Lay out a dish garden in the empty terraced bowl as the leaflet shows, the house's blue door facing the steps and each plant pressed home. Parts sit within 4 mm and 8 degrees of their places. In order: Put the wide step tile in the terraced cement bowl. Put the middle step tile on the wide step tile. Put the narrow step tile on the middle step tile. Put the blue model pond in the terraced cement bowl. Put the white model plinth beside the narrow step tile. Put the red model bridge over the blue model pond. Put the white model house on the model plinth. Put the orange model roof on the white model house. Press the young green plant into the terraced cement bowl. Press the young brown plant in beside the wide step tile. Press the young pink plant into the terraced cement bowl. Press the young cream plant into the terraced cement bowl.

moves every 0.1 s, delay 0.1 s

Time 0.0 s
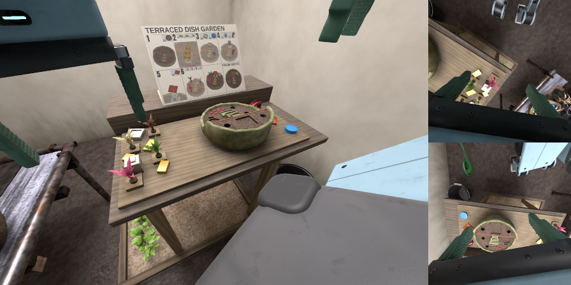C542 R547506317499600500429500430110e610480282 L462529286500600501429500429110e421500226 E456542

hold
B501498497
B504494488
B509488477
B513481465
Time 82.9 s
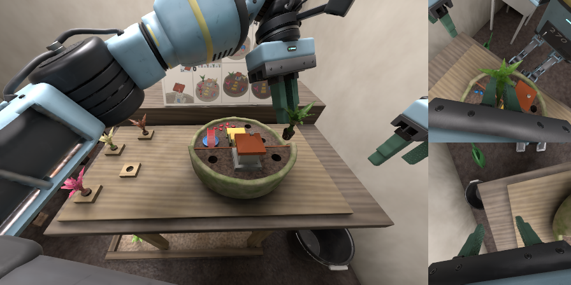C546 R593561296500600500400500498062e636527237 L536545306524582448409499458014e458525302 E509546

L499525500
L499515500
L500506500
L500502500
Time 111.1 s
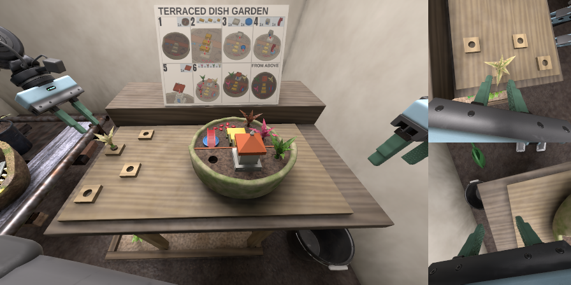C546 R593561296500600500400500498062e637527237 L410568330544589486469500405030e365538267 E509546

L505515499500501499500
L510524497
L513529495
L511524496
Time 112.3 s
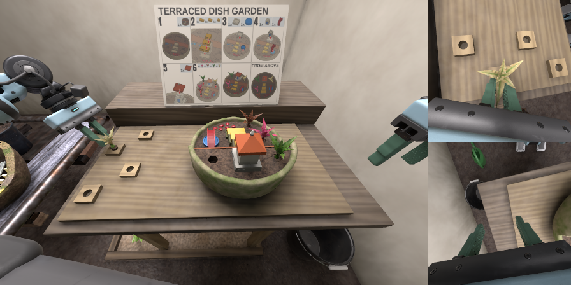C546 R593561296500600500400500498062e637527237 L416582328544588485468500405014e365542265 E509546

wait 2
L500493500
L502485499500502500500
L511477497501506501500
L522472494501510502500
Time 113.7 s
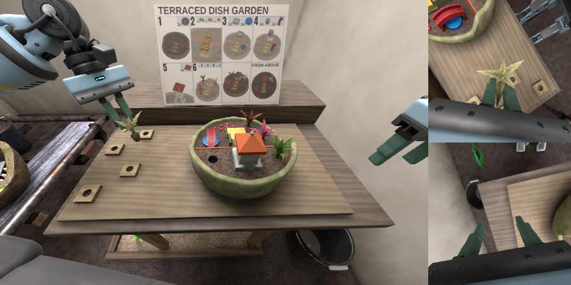C546 R593561296500600500400500498062e637527237 L450558319529591472431500428014e381533284 E509546

L548487486499516500500
L548489486499516500500
L549491486498516499500
L549493486498515499500
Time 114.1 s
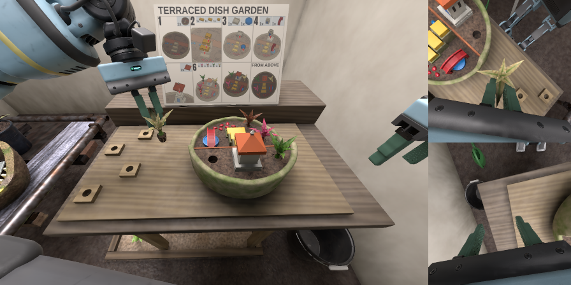C546 R593560295500600500400500498062e637527237 L471552313520591464415498447014e398528295 E509546

L548498486498515499500e545495515
L545504487498514498500e543497512
L536511490498512498500
L524517493498509499500
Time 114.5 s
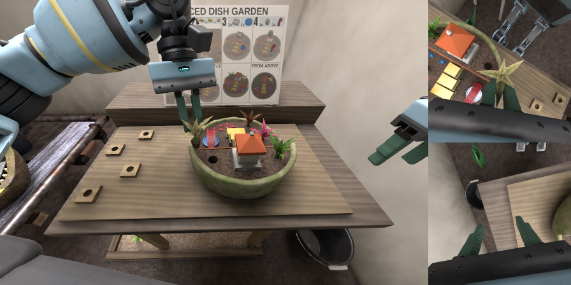C546 R593561296500600500400500498062e636527237 L491551307513590457405498468014e417526303 E509546

L512515496499506499500
L505511498499504499500
L501506499
L500502500
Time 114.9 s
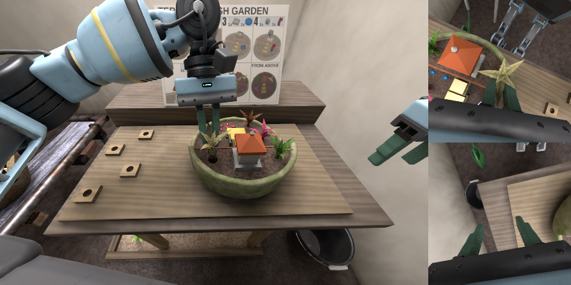C546 R593561296500600500400500498062e637527237 L498557305509588454402499478014e425530305 E509546

hold
hold
L500503501
L501507502501500500500
L501509502
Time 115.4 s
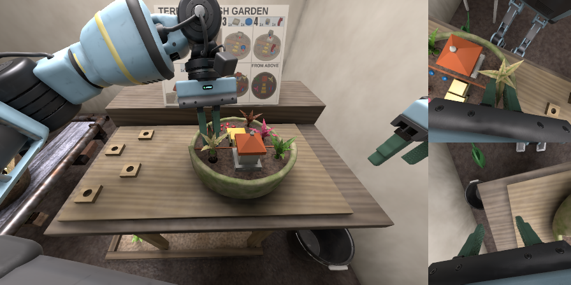C546 R593561296500600500400500498062e637527237 L499558305509588454402499478014e425530305 E509546

L501509500
L500509500
L500508500
L500505500
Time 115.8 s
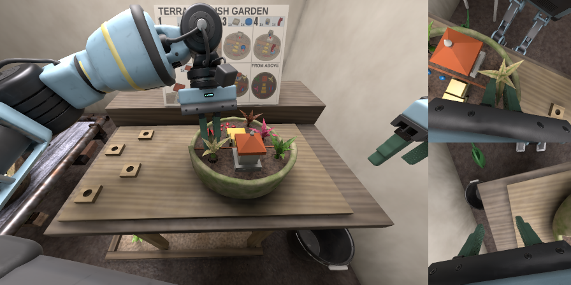C546 R593561296500600500400500498062e637527237 L499562306509589455402499478014e424532305 E509546

L500503500
L500502500
hold
hold
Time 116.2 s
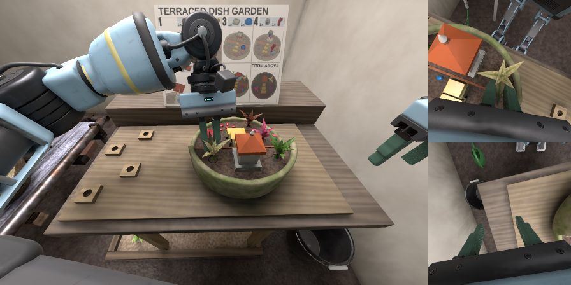C546 R593561296500600500400500498062e637527237 L499564305509589455402499478014e424533305 E509546

hold
hold
L500503500
L500504500
L499505500
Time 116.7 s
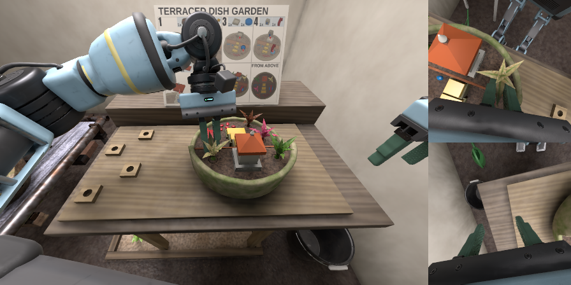C546 R593561296500600500400500498062e637528237 L499564305509589455402499478014e424534305 E509546

L499506500
hold
hold
hold
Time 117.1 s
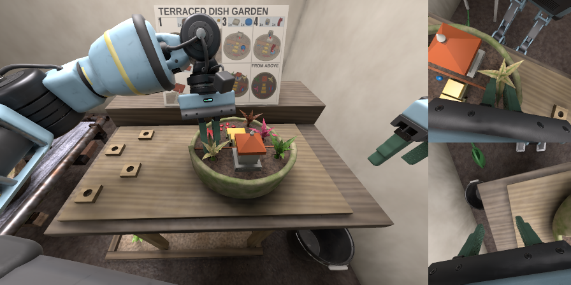C546 R593561296500600500400500498062e637528237 L499564305510588454402500478014e424534305 E509546

L500506500500500500500
hold
hold
hold
L500503500502500501510
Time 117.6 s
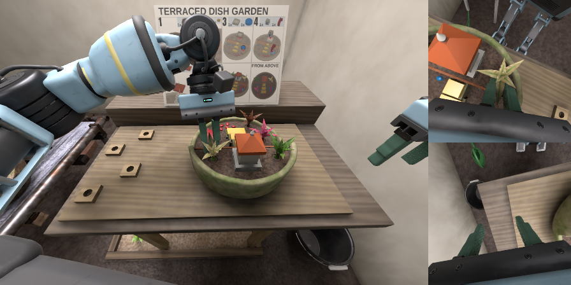C546 R593561296500600500400500498062e637528237 L499564305510588454402500478014e424534305 E509546

L500500501503500501511
L500498500
L499498501
L498495506
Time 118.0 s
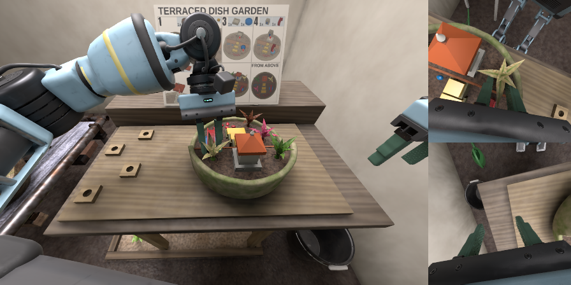C546 R593561296500600500400500498062e637527237 L499564305510589456402500478025e424534305 E509546

L498490511
L497480514e503481498
L494472515502500501500e502470496
L484471515505500502500e493465492
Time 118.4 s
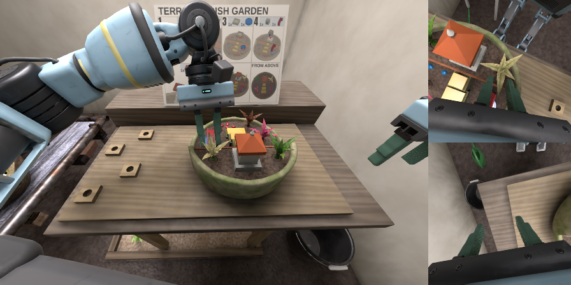C546 R593561296500600500400500498062e637527237 L498559309510589456402500478025e424530305 E509546

L473475513508500502500e481471490
L461479511510500502500e470482489
L454483509511500502535e463488487
L452487507511500502500e461491485
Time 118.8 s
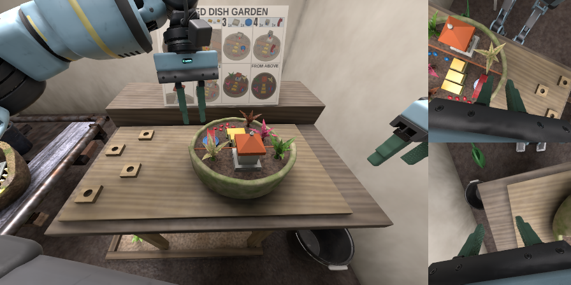C546 R593561296500600500400500498062e637528237 L486548315507594466402499478025e417518301 E509546

L451490506511500503500
L450493505511500503500
L450496504511500502500
L451500504510500502500
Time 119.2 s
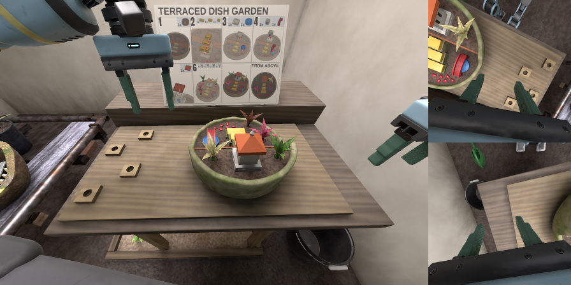C546 R593561296500600500400500498062e637528237 L465544317504598482402500478060e400516293 E509546

L455504504509501503500e466506479
L464509503508501503500e472506481
L474512502507500502500e478506484
L485512501504500501500e486506490
